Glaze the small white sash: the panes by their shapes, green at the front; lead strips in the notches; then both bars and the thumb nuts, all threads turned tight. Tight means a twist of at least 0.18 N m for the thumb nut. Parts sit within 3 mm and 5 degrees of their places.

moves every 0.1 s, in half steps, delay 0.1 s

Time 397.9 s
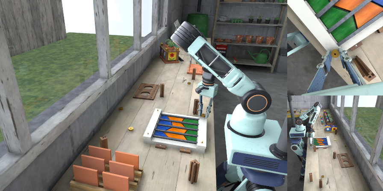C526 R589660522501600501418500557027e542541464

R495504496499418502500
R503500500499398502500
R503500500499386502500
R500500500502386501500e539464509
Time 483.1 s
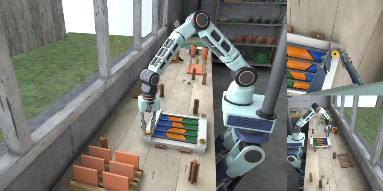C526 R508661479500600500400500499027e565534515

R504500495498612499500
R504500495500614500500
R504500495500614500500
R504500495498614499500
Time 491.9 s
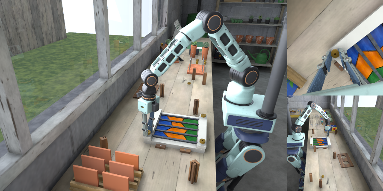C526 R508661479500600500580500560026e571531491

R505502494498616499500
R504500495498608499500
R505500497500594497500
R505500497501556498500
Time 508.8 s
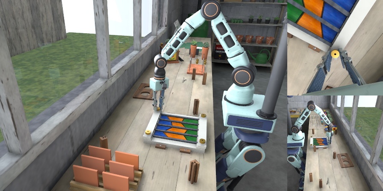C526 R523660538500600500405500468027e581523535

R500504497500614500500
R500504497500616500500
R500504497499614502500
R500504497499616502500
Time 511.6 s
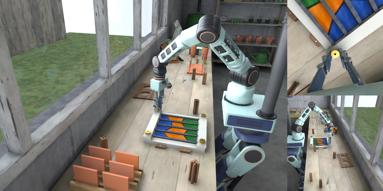C526 R523660539499600501429500429027e567539481

hold
hold
R501506493498478499510
R501506493497450500500
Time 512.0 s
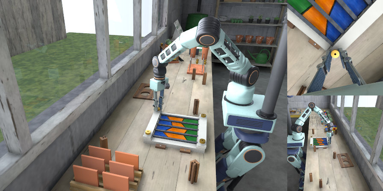C526 R523660539500600501428501431027e567539481

R501506493497420500500
R500500500499398502500
R500498500502388501500
R500498500502388501500
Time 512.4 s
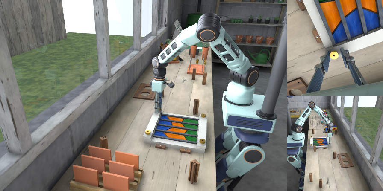C526 R523660538500600500484500401037e569534489

R500500500500386500500
R499500502499386502500
R499498502499386502500
R501498498500386500500
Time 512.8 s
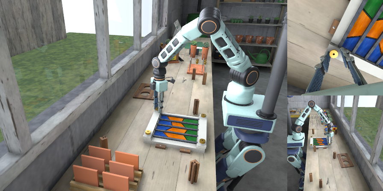C526 R523661538500600500564500423037e572529498

R500500500502386501500
R500500500500386503500
R500498500500388500500
R499498502500388500500
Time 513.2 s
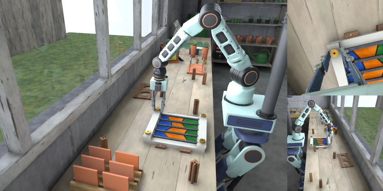C526 R523660538500600500600501498037e574525507

R500500500500386500500
R502500501500388500500
R500500500500388500500
R499500502500386500500
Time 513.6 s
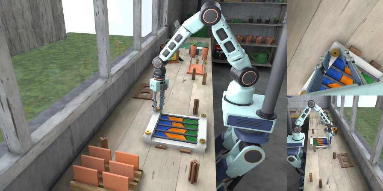C526 R524660538500600500568500573037e576524515

R499500502500386500500
R500500500500386500500
R500500500500386500500
R502500501500386500500
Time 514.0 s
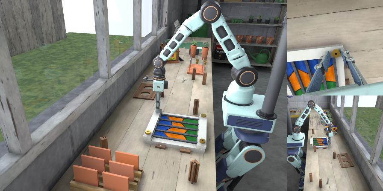C526 R523660538500600500489500599037e578523522

R502500501500388500500
R500500500500386500500
R500500500500386500500e507500526
R499500502500388500500
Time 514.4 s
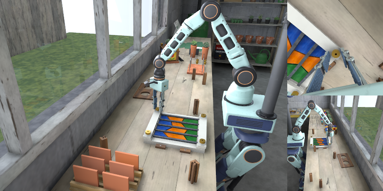C526 R523660538500600500418500557037e580523529

R500500500500388500500
R502500501500388500500
R502500501500386500500
R500500500500386500500
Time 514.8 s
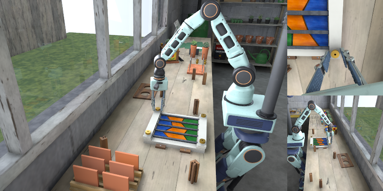C526 R523660538500600500403500476037e581524536

R499500502500386500500
R500500500500388500500
R500500500500398500500
R500500500500410500500
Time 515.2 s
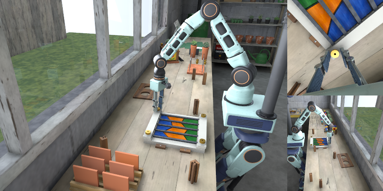C526 R523660538500600500453500412037e583525544

R499500502500446500500
R500502500500480500500
hold
hold
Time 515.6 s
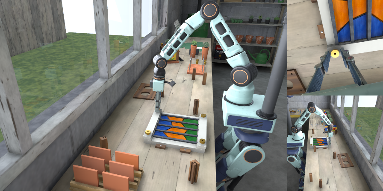C526 R523661538500600500485500401037e583526546

R500500500500526500481
R500500500500552500500
R498498499499580502500
R500500500499602502500
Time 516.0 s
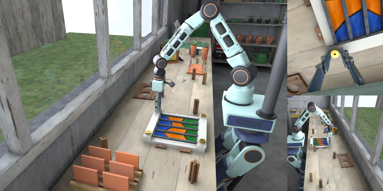C526 R523661538500600500459500409026e583525543

R500500497500612500500
R498500499500612500500e490490456
R500500497500612500492
R500500497500614500500
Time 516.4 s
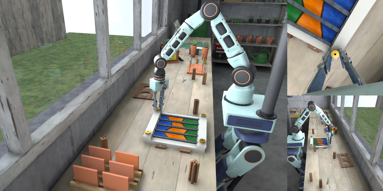C526 R523661539500600500405500468025e581523534

R500500497500614500500
R500500497498612499500
R500500497499612502500
R500500497499614502500
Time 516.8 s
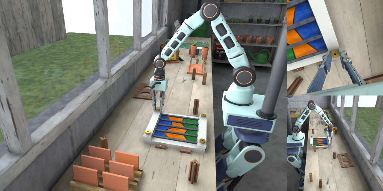C526 R523661539500600500414500551025e579523527

R501500496498614499500
R501500496498614499500
R501500496497612500500
R501500496497612500500
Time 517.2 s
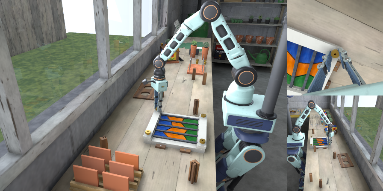C526 R523661539500600501481499598025e578523521

R502500494498614499500
R502500494498614499500e490506461
R502500494497614500500
R501500493497614500500
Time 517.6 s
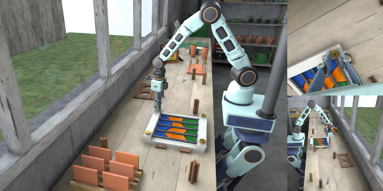C526 R523661539500600501561499579025e576524513

R501502493497614500500
R502502491497614500500
R502502491497614500500
R502502491497614500500
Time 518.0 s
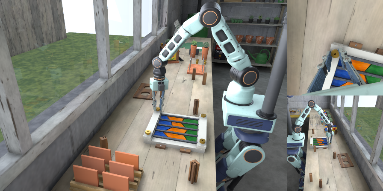C526 R523660539500600501600500505025e574526505

R502502491497614500500e487516459
R500502490497612500500
R500502490498614499500
R500502490498612499500
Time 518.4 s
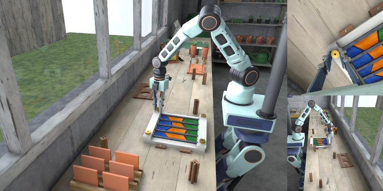C526 R523660539500600501570501428025e571529496

R500504490497612500500
R500504490496614499500
R500504490497614497500
R499504492497612497500
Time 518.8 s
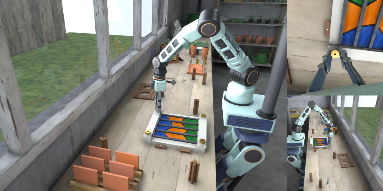C526 R523660539499600501491501400025e569534488

R499504492497602497500e486532460
R501504493498588499500
R501504493498554499500
hold
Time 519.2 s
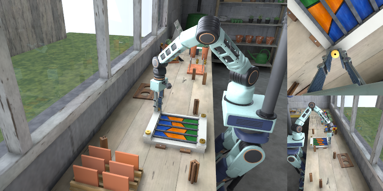C526 R523660539500600501429501430025e567539481

hold
hold
R501504493497474500512
R501504493497448500500
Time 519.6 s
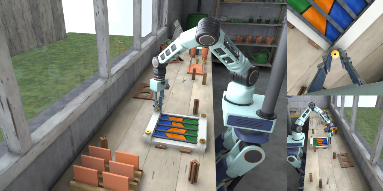C526 R523660539500600501428500431025e567539482

R501504493498418499500
R501502498500396500500
R502500501499388502500
R502500501499386502500
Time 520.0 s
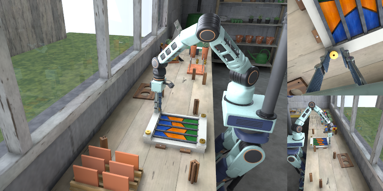C526 R523661538500600500484500401037e569534489

R500500500502384501500
R500498500502384501500
R500498500500386500500
R500500500500386500500
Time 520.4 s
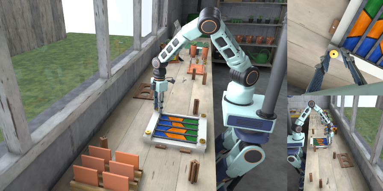C526 R523661538500600500564500423037e572529498

R500500500499386502500e509486536
R500498500499386502500
R502498501500386500500
R499500502502388501500
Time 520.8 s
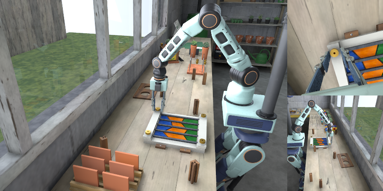C526 R523661538500600500600500498037e574526506

R499500502502388501500
R500500500500386500500
R500498500500388500500
R500500500500388500500
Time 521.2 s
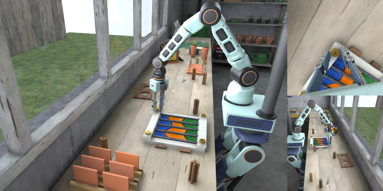C526 R523661538500600500568500573037e576524514

R502500501500386500500
R500500503500386500500
R499500502500386500500
R500500500500386500500
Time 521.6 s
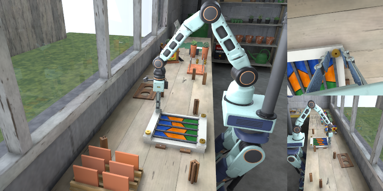C526 R523661538500600500489500599037e578523522

R500500500502386501500
R500500500502388501500
R500500500500388500500
R502500501500386500500
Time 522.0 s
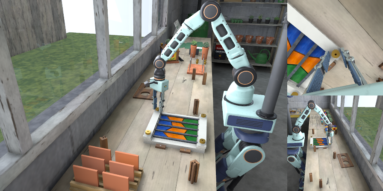C526 R523661538500600500418499558037e580523529

R502500501500386500500
R500500500501386498500
R499500502501388498500
R499500502500388500500
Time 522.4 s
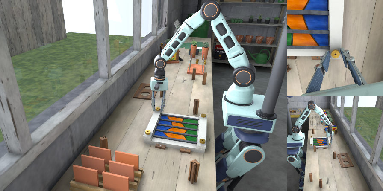C526 R523661538500600500403500476037e581524536

R500500500500386500500e507504529
R500500500500388500500
R500500500500398500500
R502500501500410500500
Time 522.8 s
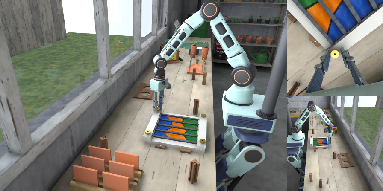C526 R523661538500600500453500412037e583525543

R502500501500446500500
hold
hold
hold
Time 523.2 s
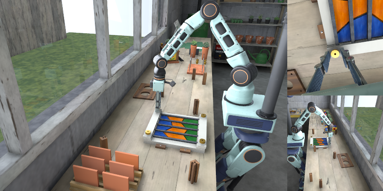C526 R523661538500600500484500401037e583526546

R498500499500524500481
R500500497500552500500
R501500498500580500500
R501500498500602500500
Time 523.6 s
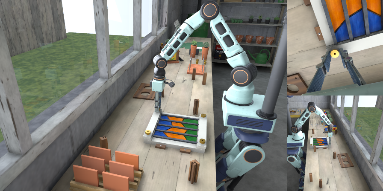C526 R523661539500600500459500409027e583525543

R503500497500612500500
R501500496499614502500
R501500496497614500500
R501500496497616500500
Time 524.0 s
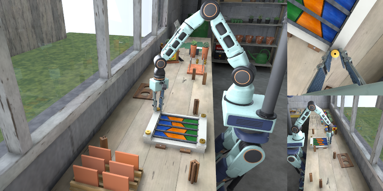C526 R523661539500600500405500467027e581524535

R501500496499616502500
R499500494500614500500e490496458
R499500494500616500500
R499500494499614502500
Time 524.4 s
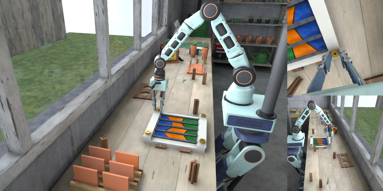C526 R523661539500600500414500551027e579523527

R499500494497612500500
R499500494497614500500
R499500494498616499500
R499502494498614499500
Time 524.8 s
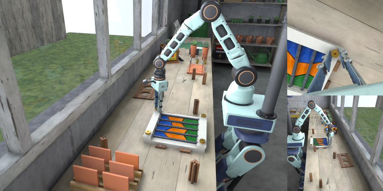C526 R523661539500600500481500598027e578523521

R499502494497614500500
R499502494497614500500e489506460
R499502494498614499500
R499502494498616499500
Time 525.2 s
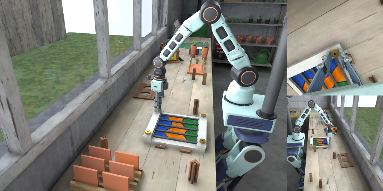C526 R523661539500600500561500579027e575524512

R499502494498614499500
R499502494498614499500
R501502493498614499500
R501502493498614499500
